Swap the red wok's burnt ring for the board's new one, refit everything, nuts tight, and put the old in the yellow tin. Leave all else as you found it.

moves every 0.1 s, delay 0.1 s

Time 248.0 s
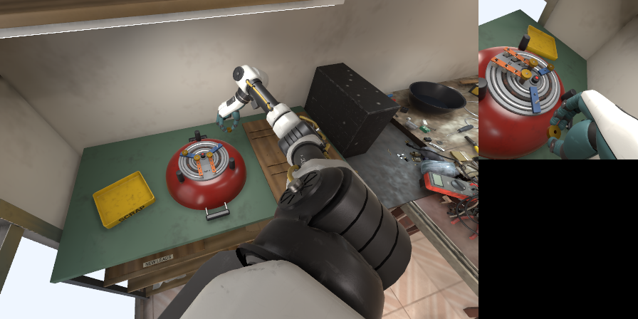C551 R490642406500600500400500491016t514532624i524562625m506563625r490543556l478542551e542594336 E449551

R512517511500521500500
R512521510501521500500
R511522510501520500500
R510523509501520500500
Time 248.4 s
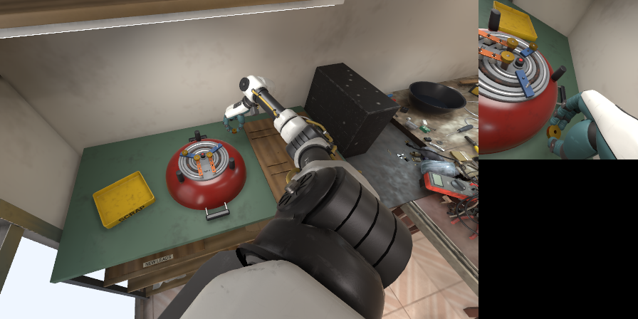C551 R495650411500600500402500520016t514532624i524562625m506563625r490543556l478542551e546596333 E449551

R509524508500521500500
R509524508500521500500
R510523508501521500500
R510523509501520500500
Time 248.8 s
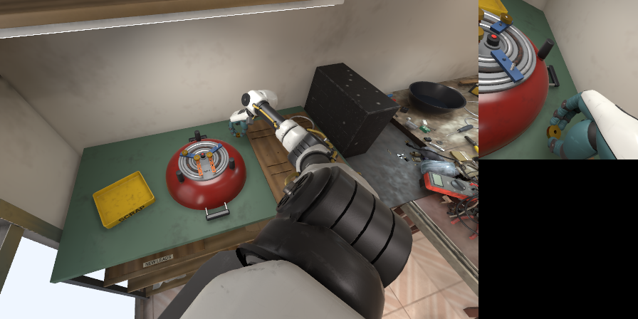C551 R499661416500600500412500548016t514532624i524562625m506564625r490543556l478542551e546600330 E449551

R509524508500520499500t503515495m499491496
R507526508500519499500
R506528506501517500500
R504524503501512500500
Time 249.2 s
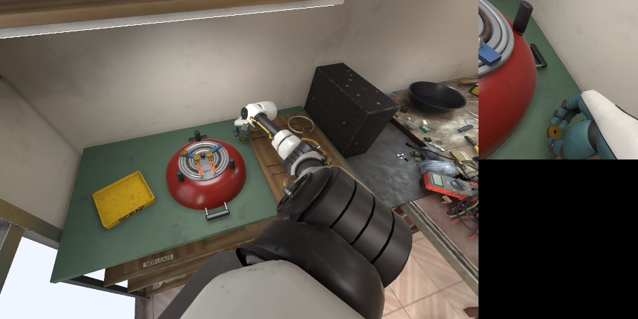C551 R503672419500600499429501570016t515532624i524563625m505563625r490543556l478542551e540605328 E449551

R502518500501508500500
R500508499
R499502498
Rt501515495m501493497
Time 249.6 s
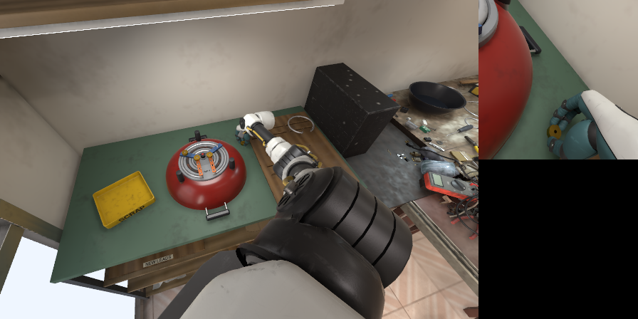C551 R504679421500600500436500577016t515532624i524563625m505563625r490543556l478542551e537607328 E449551

hold
hold
R500501498t500507498i499496499m500496499
R500502497t500501500i499500500m499500500
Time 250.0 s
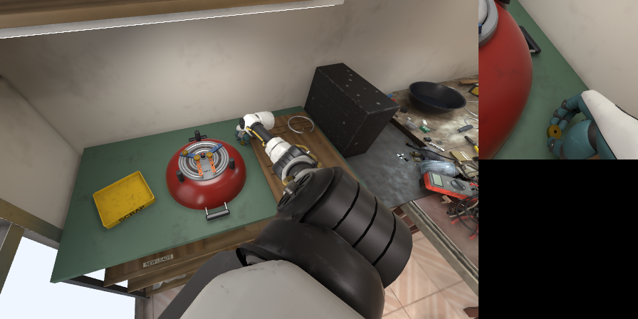C551 R504679421500600501436499577016t515532624i524563625m506563625r490543556l478542551e537607328 E449551

R500502497t500498500i500502500m499502500
Rt500497500i500505500m500504500
Rt500493500i500506500m500507500r500499502l500499501
Rt500492500i500506500m501506500r500499504l500500503
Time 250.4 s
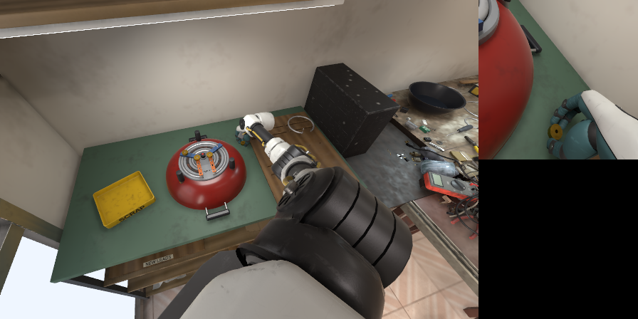C551 R504680421500600500436499577022t515529624i524566625m506566625r490543556l478542551e536607328 E449551

Rt501492500m500503500l500499504
R499494497500501499500t501494500r500499506l501497504
R498485497500502499500t501496500r500499505l501498504
R495474495500506500500t500500501r500499505l501499504
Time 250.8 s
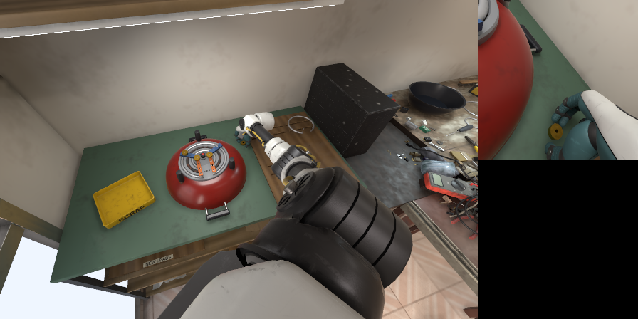C551 R503679420501600500437500577035t515521624i524571625m506571625r490541562l478539556e538607327 E449551

R489465491500513500500t500502500r500500502l501500502
R484460488500518500500t500503500i500499500r500500501l500500501
R482459487500520500500l500500501
R482459488500521501500
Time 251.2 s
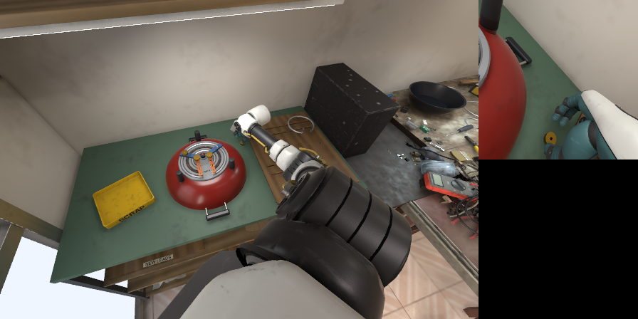C551 R499665417501600500452500588033t516523624i524571625m506571625r490540566l479539559e545609323 E449551

R482460488500521501500
R481462488500521500500
R480463487499521500500
R478467485499520500500
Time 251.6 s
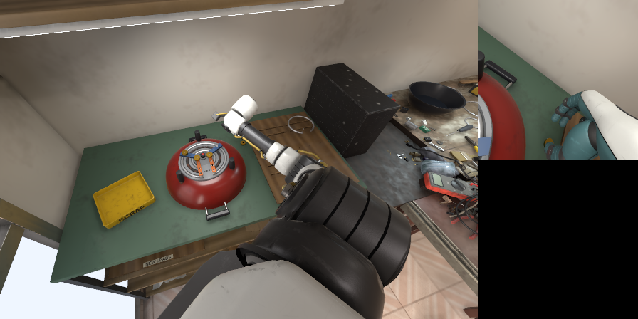C551 R492650412500600500480500598032t516523624i524570625m506571625r490540566l479539560e542611322 E449551

R475474483500520500500
R471482481500520500500
R468489478499521500500
R465495477499520500500
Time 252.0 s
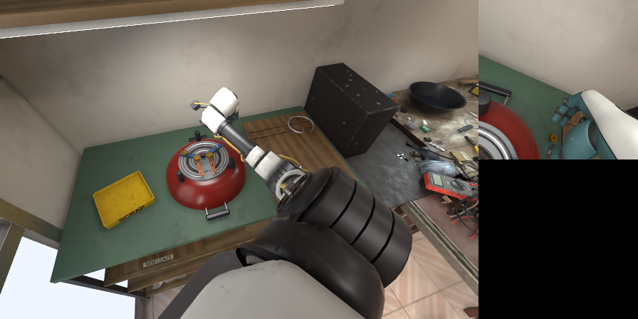C551 R482641406500600500508500600032t516523624i524570625m506571625r490540566l479539560e525616319 E449551

R463498475500520499500
R463499475500520499500
R464498475500521500500
R464498476500521500500
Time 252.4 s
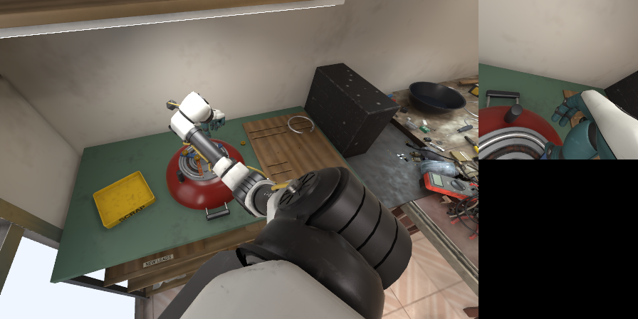C551 R467640396500600500536500593032t516523624i524570625m506571625r490540566l479539560e503618311 E449551

R464498476500520500500
R464498475500520500500
R465498475500520500500
R469500478500518500500
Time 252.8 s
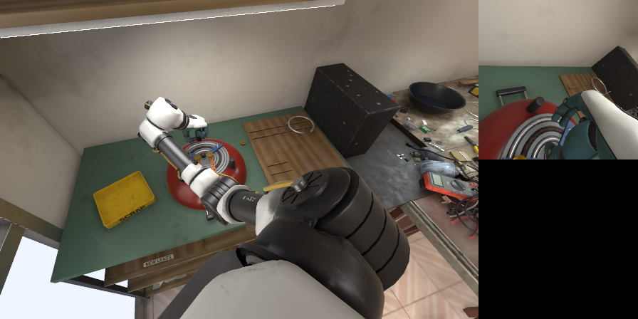C551 R453640386500600500562500579032t516523624i524570625m506571625r490540566l479539560e485613306 E449551

R477503483500515500500
R487508490499512500500
R495513495499510500500
R499512498500507500500
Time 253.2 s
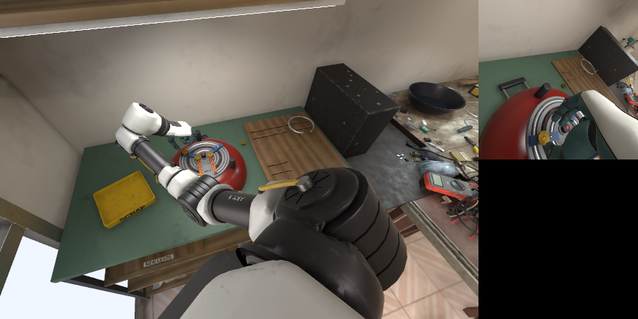C551 R445643381500600499576501564032t516523624i524570625m506571625r490540566l479539560e478608305 E449551

hold
R500500499
hold
hold
R501502499500507500500
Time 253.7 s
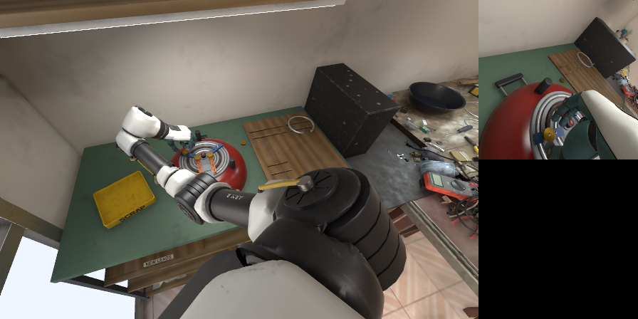C551 R444646381500600500579500561032t516523624i524570625m506571625r490540566l479539560e477608305 E449551

R502507499500514500500
R501511499500518500500
R500512498500517500500
R500506498500511500500
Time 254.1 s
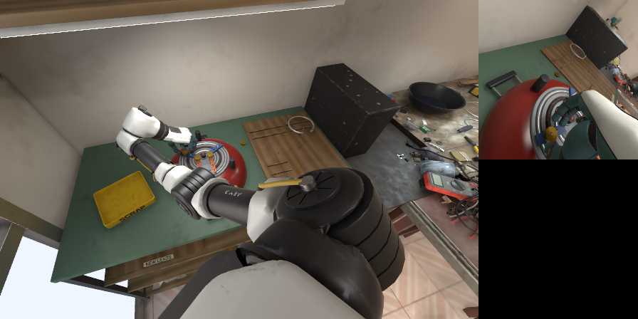C551 R445650381500600499589500545032t516523624i524570625m506571625r490540566l479539560e474602309 E449551

R501501498
hold
hold
hold
